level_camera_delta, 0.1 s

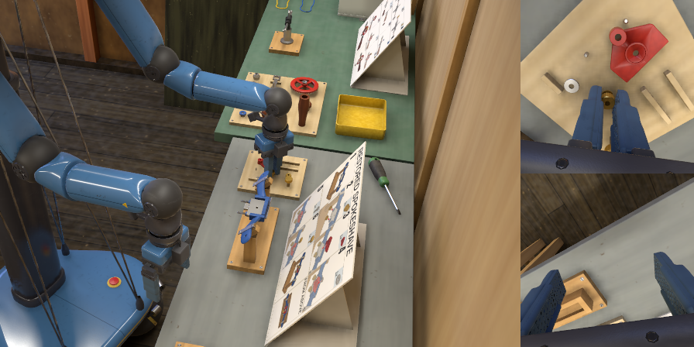R -147 1026 862, 0 100 0, 49 0 87, 94. L 80 1124 1336, 0 100 0, 87 0 49, 14. Base. Camera 1157, 3 65 76, 100 -4 0

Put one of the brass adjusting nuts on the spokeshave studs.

R500500500 L500497500500500500495 B500500500
